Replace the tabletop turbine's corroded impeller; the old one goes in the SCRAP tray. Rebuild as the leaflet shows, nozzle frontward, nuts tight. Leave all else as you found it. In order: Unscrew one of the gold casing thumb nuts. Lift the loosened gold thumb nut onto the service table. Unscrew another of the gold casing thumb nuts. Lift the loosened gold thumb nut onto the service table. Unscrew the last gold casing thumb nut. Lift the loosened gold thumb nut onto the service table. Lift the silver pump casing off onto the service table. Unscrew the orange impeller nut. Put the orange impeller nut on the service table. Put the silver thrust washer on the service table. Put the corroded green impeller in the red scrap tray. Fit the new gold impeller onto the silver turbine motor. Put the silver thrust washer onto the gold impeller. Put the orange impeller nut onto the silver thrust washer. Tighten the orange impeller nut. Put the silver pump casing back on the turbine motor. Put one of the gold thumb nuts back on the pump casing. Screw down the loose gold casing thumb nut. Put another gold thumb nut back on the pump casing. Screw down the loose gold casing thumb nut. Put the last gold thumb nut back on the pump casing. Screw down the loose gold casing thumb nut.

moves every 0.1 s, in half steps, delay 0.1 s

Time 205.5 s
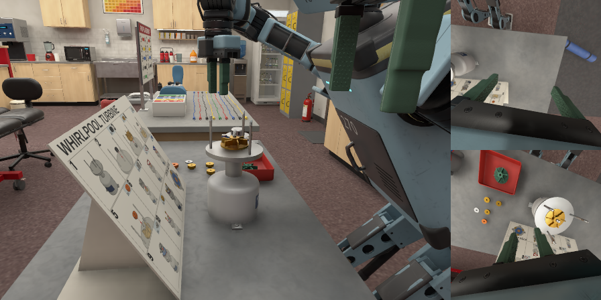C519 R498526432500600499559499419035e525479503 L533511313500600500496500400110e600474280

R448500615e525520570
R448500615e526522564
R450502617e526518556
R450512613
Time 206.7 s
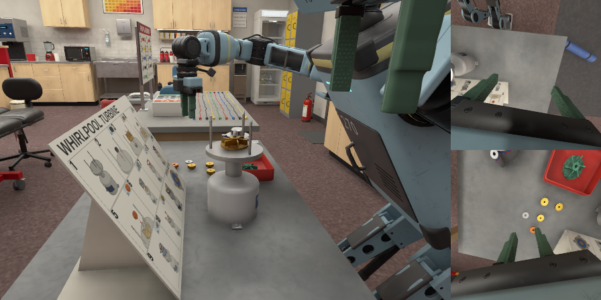C519 R474557488500600500559500420035e535501534 L533511313500600500496500400110e600474280

R500610500
R500588498
R500566498
R500538500
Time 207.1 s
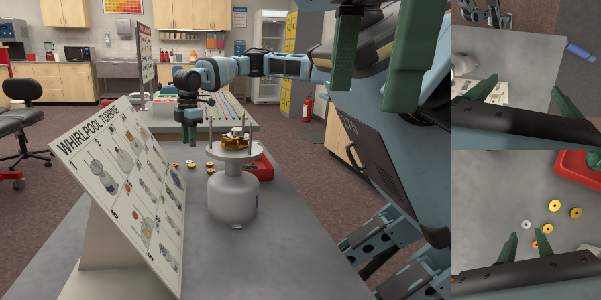C519 R474581489500600500559500420035e534511534 L533511313500600500496500400110e600474280

hold
R500502500
hold
hold
hold
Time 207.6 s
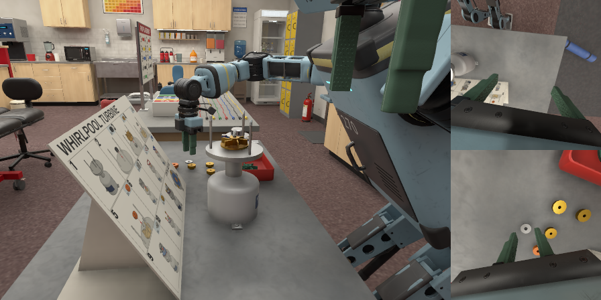C519 R474586489500600500559500420035e533514534 L533511313500600500496500400110e600474280

R498518498
R496538498
R496544498
R498536500e494510494
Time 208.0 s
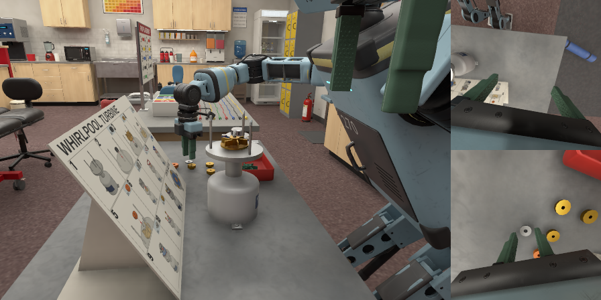C519 R473591488500600500559500419035e533516533 L533511313500600500496500400110e600474280

R500522500
R500506500
hold
hold
R500500500500500500479
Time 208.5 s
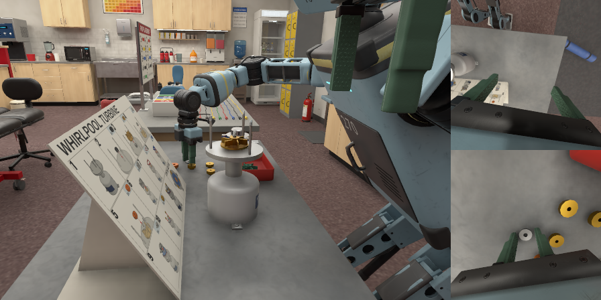C519 R473595488500600500559500420035e532518532 L533511313500600500496500400110e600474280

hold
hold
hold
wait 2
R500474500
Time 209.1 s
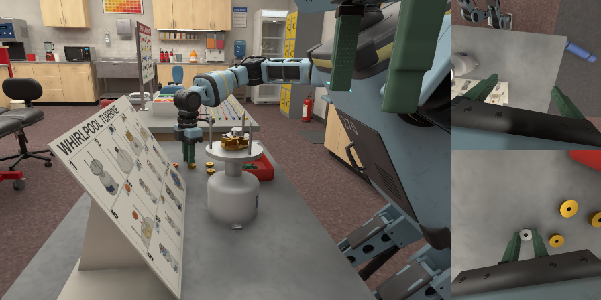C519 R473595488500600500559500420024e532518532 L533511313500600500496500400110e600474280

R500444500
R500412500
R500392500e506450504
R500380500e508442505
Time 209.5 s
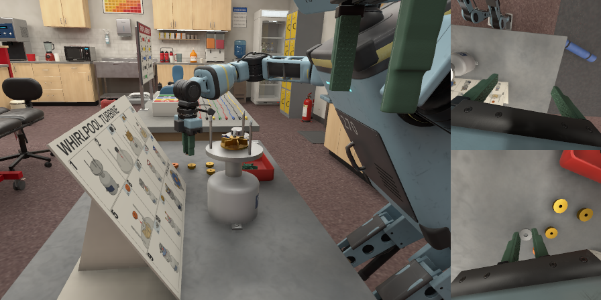C519 R473584488500600500559500420024e533513533 L533511313500600500496500400110e600474280

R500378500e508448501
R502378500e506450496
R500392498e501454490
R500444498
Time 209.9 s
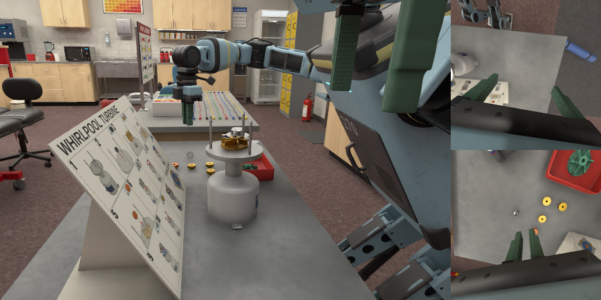C519 R473557488499600500559500419014e535501534 L533510313500600500496500400110e600474280

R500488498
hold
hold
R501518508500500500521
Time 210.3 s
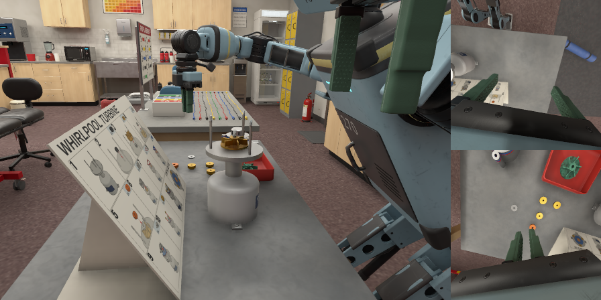C519 R473549488500600500559500419014e535498533 L533511313500600500496500400110e600474280

R501542518
R500568528
R502582534
R503592538e515536521
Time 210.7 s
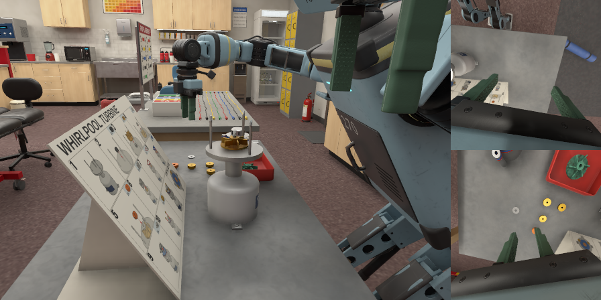C519 R473558491500600500559500419035e536502535 L533511313500600500496500400110e600474280

R501592540e513532517
R502582532
R502568524
R499552512
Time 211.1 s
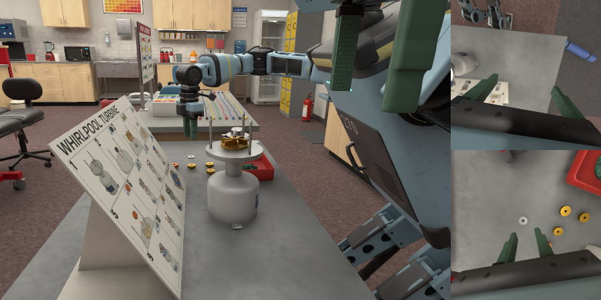C519 R474577499500600500559500420035e539510539 L533511313500600500496500400110e600474280

R500538504
R500520500
hold
hold
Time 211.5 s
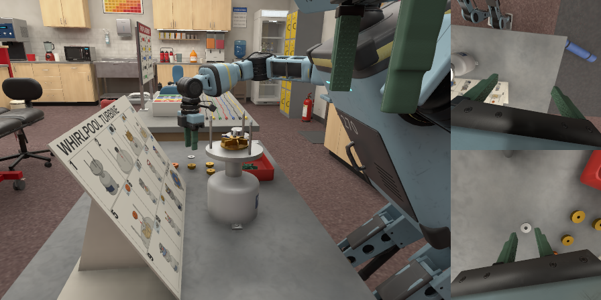C519 R474586501500600500559500420035e539514539 L533511313500600500496500400110e600474280

hold
hold
R500518500
R500538500
R500544500
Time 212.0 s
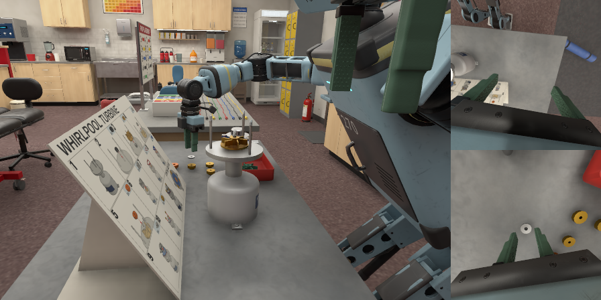C519 R474588501500600500559500420035e539515539 L533511313500600500496500400110e600474280

R500536500
R500520500
hold
hold
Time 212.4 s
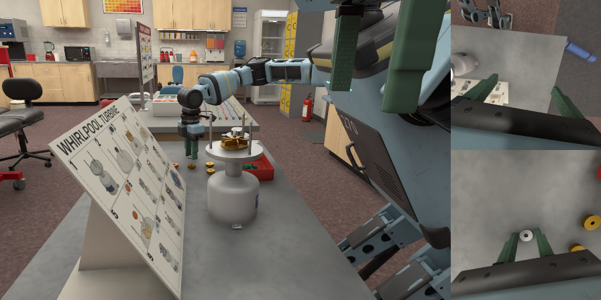C519 R474594501500600500559500420035e538518538 L533511313500600500496500400110e600474280

hold
R500500500500500500479
hold
hold
hold
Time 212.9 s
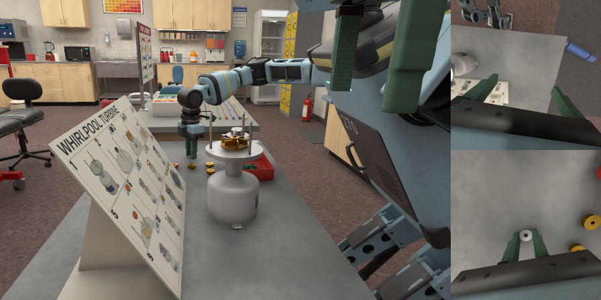C519 R474595501500600500559500420024e538518538 L533511313500600500496500400110e600474280

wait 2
R500474500e504482504
R500444500e506468506
R500414500e508462507
R500394498e510458507
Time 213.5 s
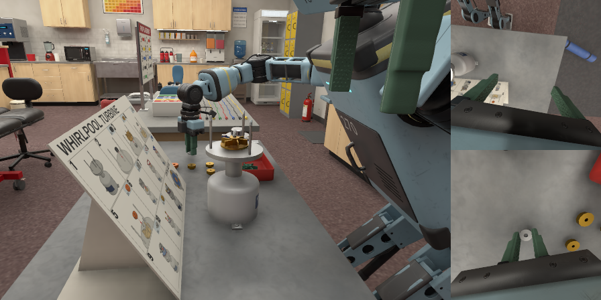C519 R474589501500600500559500420024e538515539 L533511313500600500496500400110e600474280

R500384500e506452502
R502382500e508454501
R500376498e502450494
R502380496e501450490
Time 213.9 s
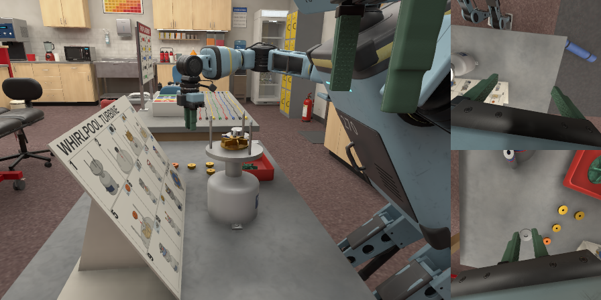C519 R474564501499600500559500420024e540505540 L533511313500600500496500400110e600474280

R505380480
R515392461
R524414433
R534436412e484462469
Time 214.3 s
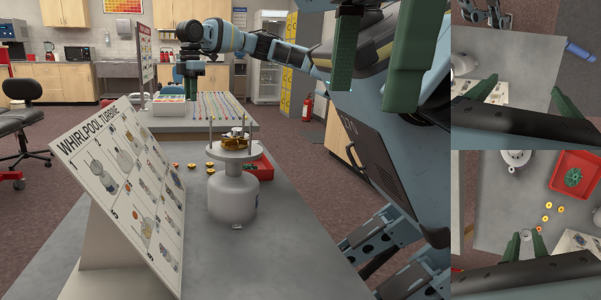C519 R476538496500600500559500419024e540495537 L533511313500600500496500400110e600474280

R539464396e480468465
R541484388e477474460
R542498386e473482456
R544502387e469480448
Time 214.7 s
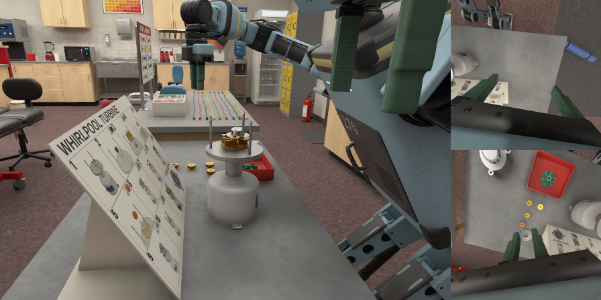C519 R484529475499600501559501419024e536488529 L533511313500600500496500400110e600474280

R544504387
R544502387
R544502387
R544502387e473478422
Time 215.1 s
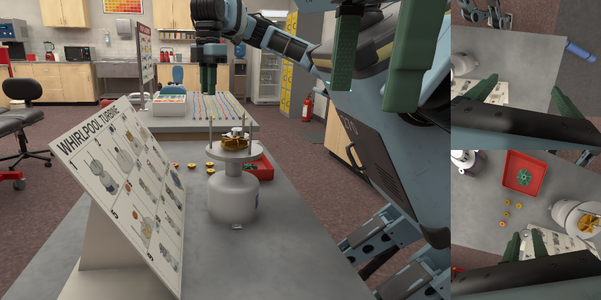C519 R493529449499600500559501419024e529484516 L533511313500600500496500400110e600474280

R544502387e476478414
R542502386e478484410
R541502388e482486407
R539506396500500498500e490488411
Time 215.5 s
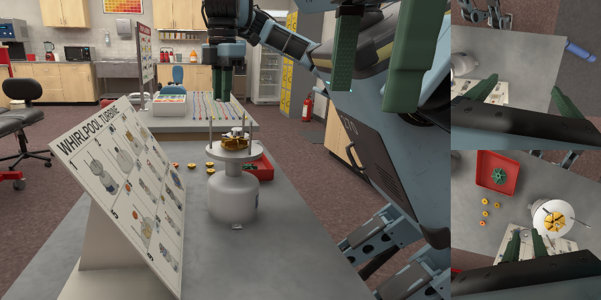C519 R502530424499600500559501419024e523480498 L533511313500600500496500400110e600474280

R529522424
R517538457
R507544482
R500542496
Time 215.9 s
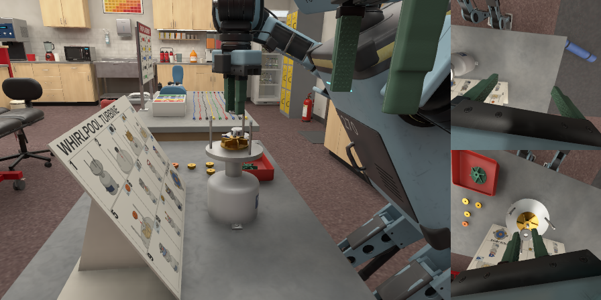C519 R509534407500600501559501419024e521480483 L533511313500600500496500400110e600474280

R500526500
hold
hold
hold
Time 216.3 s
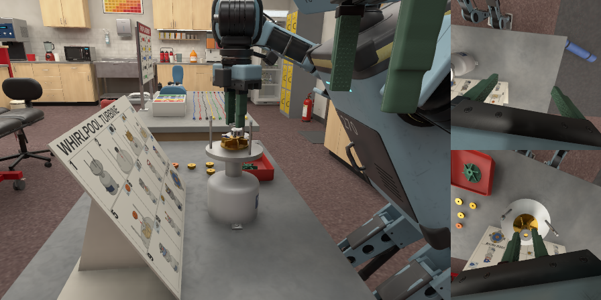C519 R509540407500600500559500419024e519482482 L533511313500600500496500400110e600474280

hold
R500508500
R500516500
R500518502
R500514500
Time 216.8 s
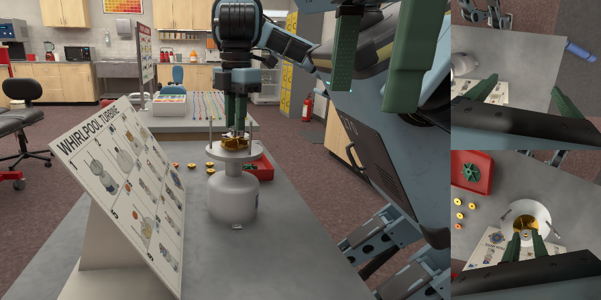C519 R509542407500600501559500419024e519483482 L533511313500600500496500400110e600474280

R500508500
hold
R500500500
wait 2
R500512500
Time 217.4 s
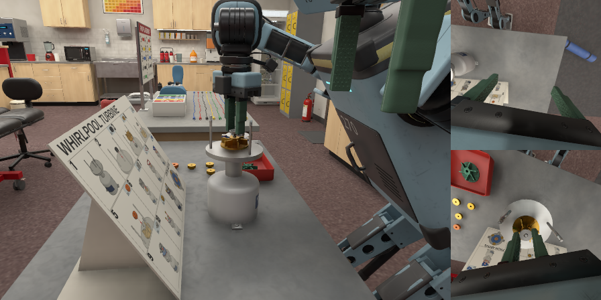C519 R509544407500600500559500419024e518484482 L533511313500600500496500400110e600474280

R500522500
R500518500
hold
hold
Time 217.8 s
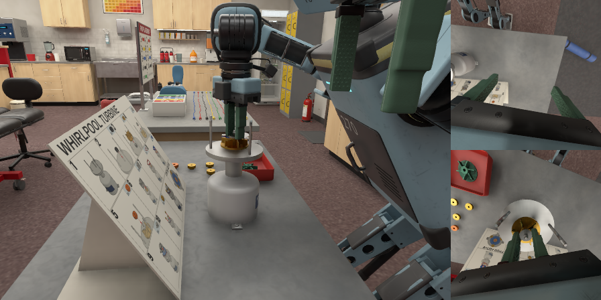C519 R509547407500600500559500419024e518486482 L533511313500600500496500400110e600474280

R500502500500500500513
hold
hold
hold
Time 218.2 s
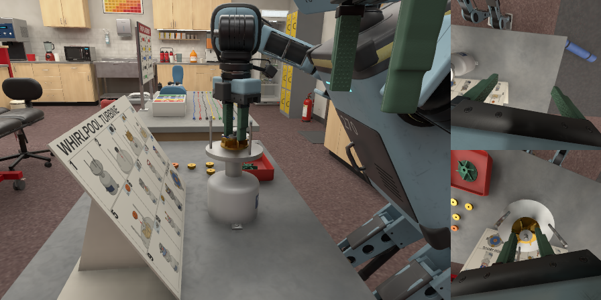C519 R509547407500600500559500419037e518486482 L533511313500600500496500400110e600474280

R500496500
R500476500e508480503
R500450500
R500426500
R496418506500498500500
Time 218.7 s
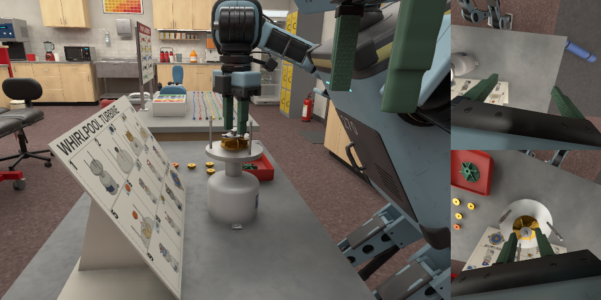C519 R509542407500600500559500419037e519482482 L533511313500600500496500400110e600474280

R476430534
R454452567500498500500e512488555
R438474588498498500500e510500569
R434492596500498500500e507512571
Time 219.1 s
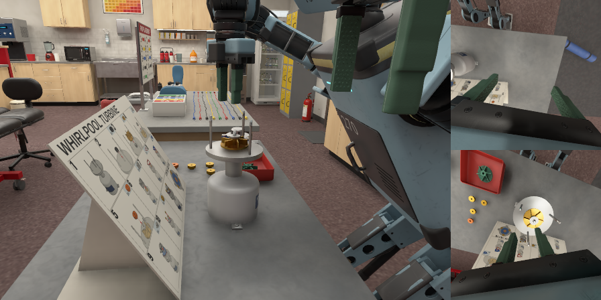C519 R503527414500600500560500420037e522478488 L533511313500600500496500400110e600474280

R431500598500498500500e508518567
R431502598
R433500598502498500500
R431500598502498502500
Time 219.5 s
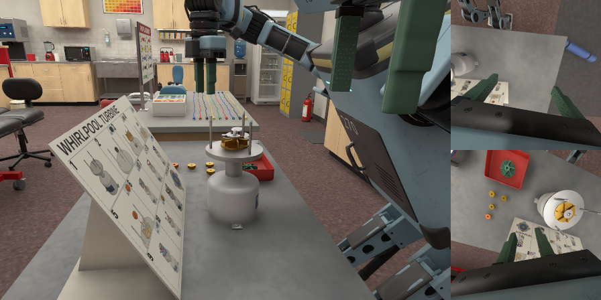C519 R489526436500600499561499421037e524481503 L533511313500600500496500400110e600474280

R432502596500498502500e511514541
R432506596500498500500e510514533
R434520594502498500500e504522526
R440542588502498502500e500530526
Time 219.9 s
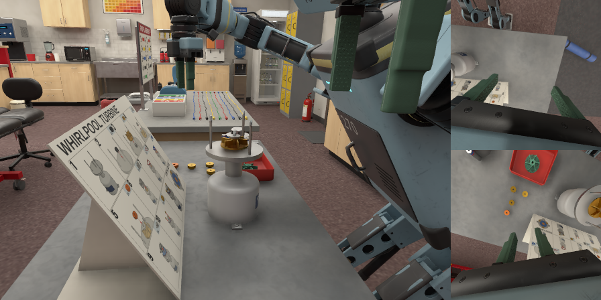C519 R474526457500600499563499422037e526485512 L533511313500600500496500400110e600474280

R451570571500498502500e498540526
R463594552500498500500e497550522
R478608529500496500500e495552518
R491614511e495548514
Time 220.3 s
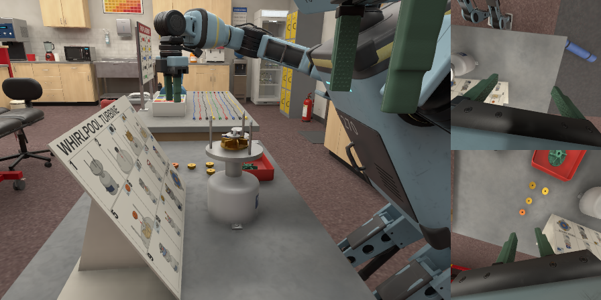C519 R463541473500600500564499423037e525494517 L533511313500600500496500400110e600474280

R498618504
R500616500
R500606500500498502500
R500592500e496540500
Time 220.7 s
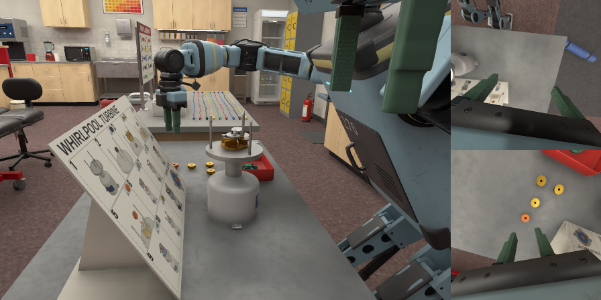C519 R462566475500600500565500424037e524506520 L533511313500600500496500400110e600474280

R500570500e494530496
R500546498e496520496
R500524500
R500506500500500500500
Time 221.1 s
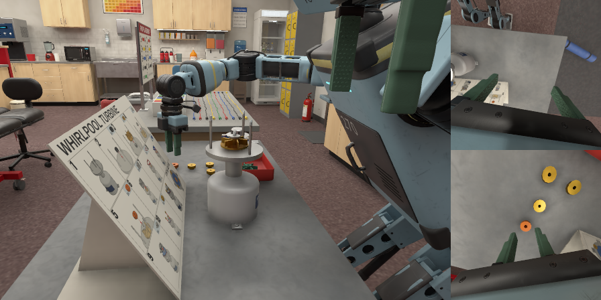C519 R462582475500600500566500425037e523513519 L533511313500600500496500400110e600474280

hold
hold
hold
R500520500
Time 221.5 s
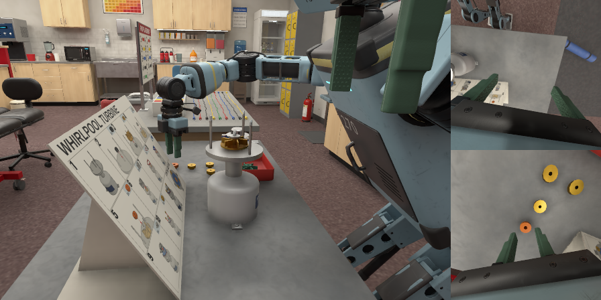C519 R462583475500600500566500425037e523514519 L533511313500600500496500400110e600474280

R500540500
R502548500
R500540502
R500524500
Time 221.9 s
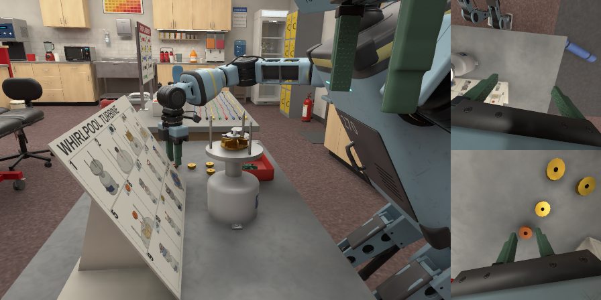C519 R462591475500600500566500425037e523517519 L533511313500600500496500400110e600474280

hold
hold
R500500500500500500479
hold
hold
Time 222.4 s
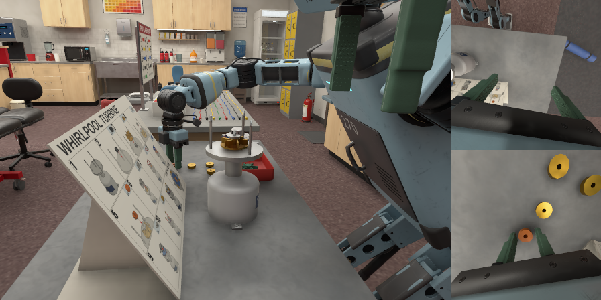C519 R462593475500600500566500425034e523519518 L533511313500600500496500400110e600474280

hold
hold
hold
R500474500500494500500
R500444500500484500500
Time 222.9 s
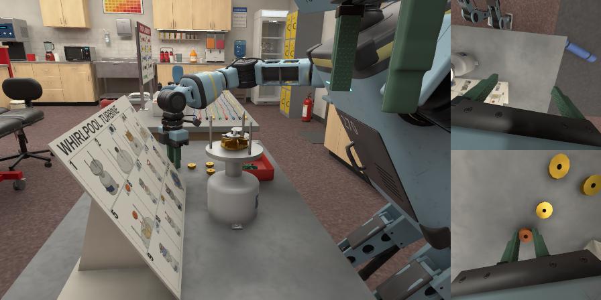C519 R463593475500600500566500425026e523519518 L533511313500600500496500400110e600474280

R500412500500456500500e505452508
R502394500500428500500e507444509
R500382500500414500500e504446502
R500382500502410500500e504450498
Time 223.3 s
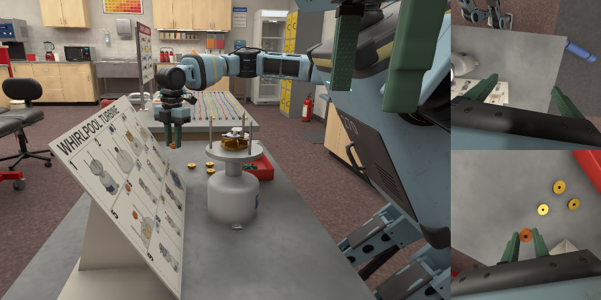C519 R462572475500600500590500457026e524510520 L533511313500600500496500400110e600474280

R500380500502406500500e504452494 L500500500
R502378496500404500500e505448490
R511390485500400500500e503452486
R520400473500396500500e501462484
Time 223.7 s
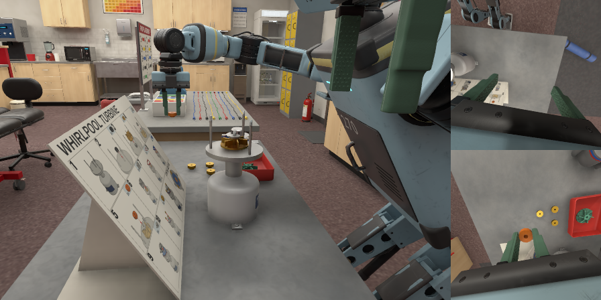C519 R463546474500600500596500527026e525499519 L533511313500600500496500400110e600474280

R531416456500394500500e499470482
R540436438500396500500e497472478
R551458421500396500500e496478476
R562478410500398500500e490490473
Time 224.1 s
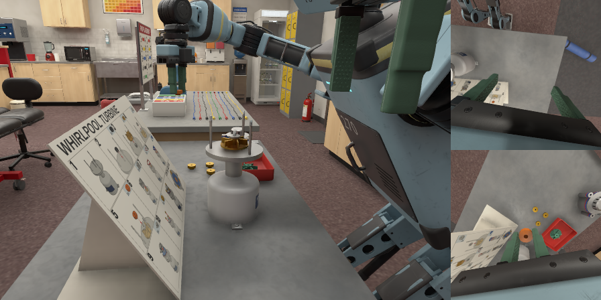C519 R470529463500600500548500588026e525491515 L533511313500600500496500400110e600474280

R568492404500402500500e486498469
R569500400500406500500e483502461
R569502400498408500500e481500453
R569502400498408498500e482498445
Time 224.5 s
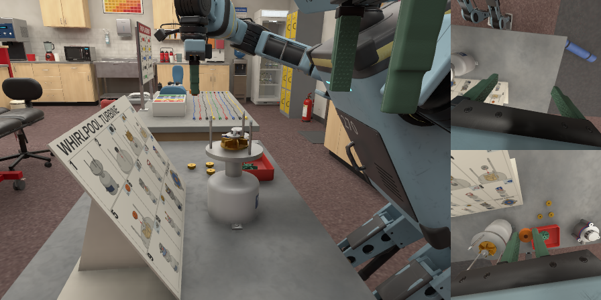C519 R485528442499600501476499597026e522490508 L533511313500600500496500400110e600474280

R569504400500410500500e480502437
R569504400500410500500e482504433
R569502402498410500500e485502425
R564506408498416498500e487508425
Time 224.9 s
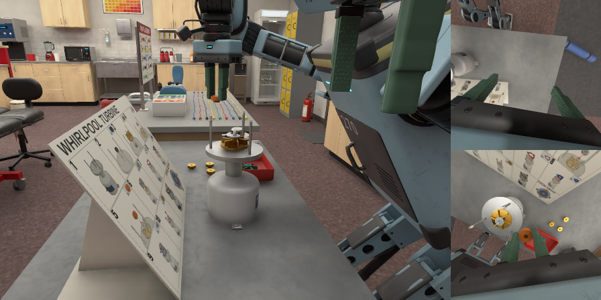C519 R500528420500600501419499559026e518490494 L533511313500600500496500400110e600474280

R546522433500440500500e490514443
R527538460500466500500e492520469
R511546485498484500500e493524491
R502542496498494500500
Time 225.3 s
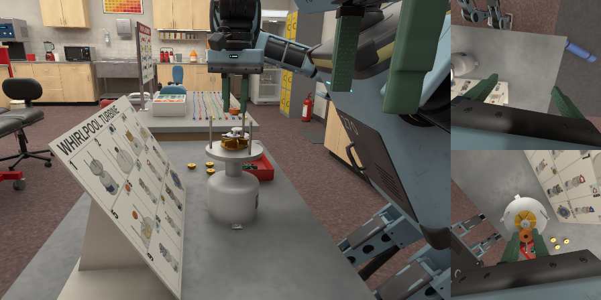C519 R509534407500600501403500523026e516493482 L533511313500600500496500400110e600474280

R500526500500498500500
hold
R500500500500500500500
hold
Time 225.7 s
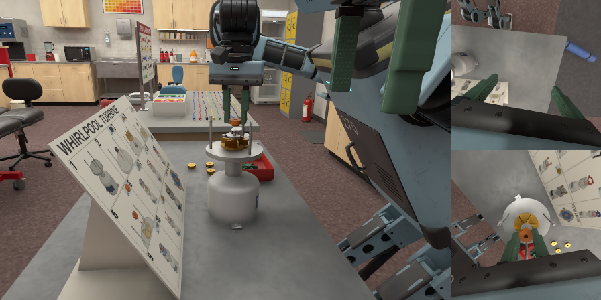C519 R509538407500600500402500521026e515496482 L533511313500600500496500400110e600474280

hold
hold
R500510500
R498518500
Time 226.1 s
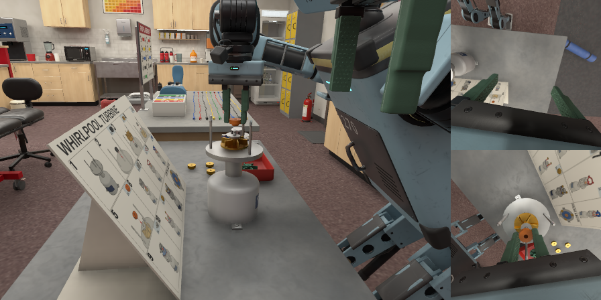C519 R509539407500600500402500521026e515496482 L533511313500600500496500400110e600474280

R498518500
R498514500
R500508500
hold
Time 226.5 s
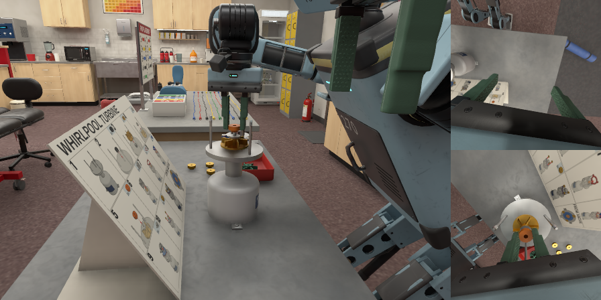C519 R508542407500600500402500521026e514498482 L533511313500600500496500400110e600474280

hold
R500504500
R500508500
R500508500
hold
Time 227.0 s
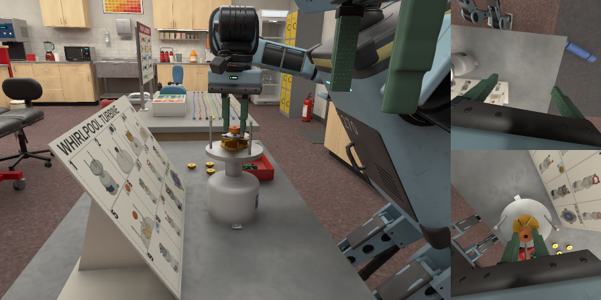C519 R508543407500600500402500521026e514499482 L533511313500600500496500400110e600474280

hold
R500504500500544500500e502492502
R500504500500586498500
R500504500500602498500e504484502
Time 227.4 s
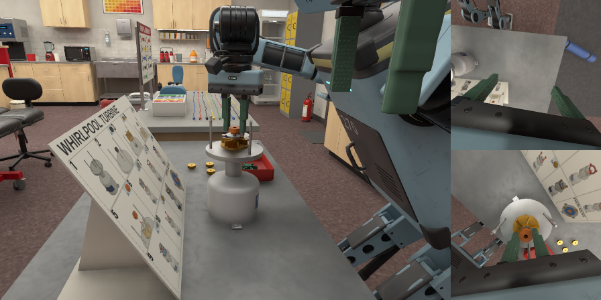C519 R508543407500600500409500542026e514498482 L533511313500600500496500400110e600474280

R498504500500604500500
R498504500502606498500
R498504500500604498500e504484500
R500504500500604500500
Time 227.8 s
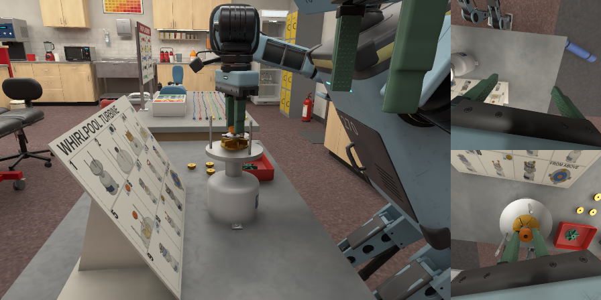C519 R508543407500600500465500594026e515495483 L533511313500600500496500400110e600474280

R498504500500604500500e506478500
R498504500500604498500
R498504500502604500500
R498504500502606500500e508476499
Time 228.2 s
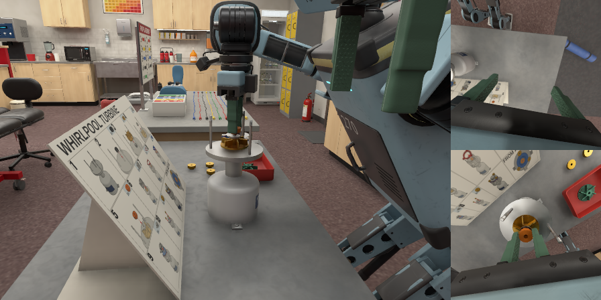C519 R508543407500600500540500591026e516490483 L533511313500600500496500400110e600474280

R498504500500604500500
R498504500500604498500e508478499
R498504500502606498500
R498504500502606500500e510474495
